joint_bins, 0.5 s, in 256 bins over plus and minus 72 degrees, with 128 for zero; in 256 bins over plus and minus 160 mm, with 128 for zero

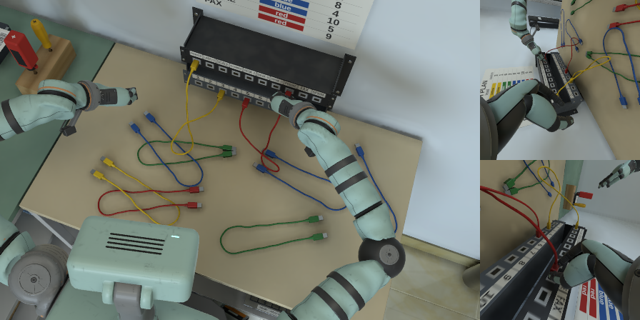R joints 93 58 -63 86 96 -43 -45, 691 -99 206, 81 1 -59, -1 100 1, 2, tips 15 29 104, 14 49 105, 5 38 53. L joints 122 99 -93 120 107 -47 -20, 539 265 246, 64 22 -74, -33 95 0, 13, tips 13 -21 104, 13 -58 105, 6 -36 62. Torso joints 177. Base. Camera 30 -172 1219, 41 11 -91, 33 -94 3

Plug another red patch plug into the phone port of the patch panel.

128 125 129 122 131 127 123 0 127 126 129 127 129 129 128 128 128 128 127 128 127 128 128 128 42 128 128 128 128 128 128 128 128 128 128 128 128 128
